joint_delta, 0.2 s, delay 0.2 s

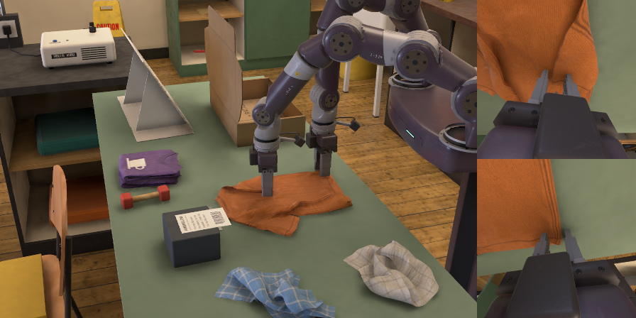R joints -19 31 35 111 1 4 9, 328 -98 16, -3 -1 -100, 15 -99 0, 33. L joints -24 60 8 76 0 35 19, 500 -3 18, -2 0 -100, -7 -100 0, 33. Torso joints 738. Base. Camera 678 1335 815, -7 -88 -47, -100 8 -1

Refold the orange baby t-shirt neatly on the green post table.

R492503499496508504501490 L495504498494501505505490 B500500500
